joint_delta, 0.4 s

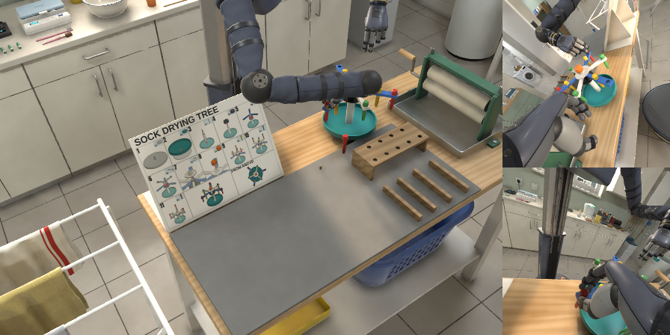R joints 36 41 -51 88 100 -99 -78, 366 -191 1040, -35 -3 -94, -49 86 16, 12, tips 15 33 124, 23 59 125, 6 60 125, -11 43 56, -22 41 51. L joints 21 49 -38 115 74 -66 -38, 404 159 1061, 0 0 -100, -20 98 0, 35, tips 15 -22 124, 23 -72 125, 6 -72 125, -10 -40 66, -21 -39 60. Torso joints 937. Base. Camera 685 -1387 1984, -32 63 -71, 91 41 -5

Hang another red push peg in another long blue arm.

R500501500503500500503502t500498500i500501500m500502500r500500500l501499501 Lt500500500i500500500m500500500r500500500l500500500 B500500500
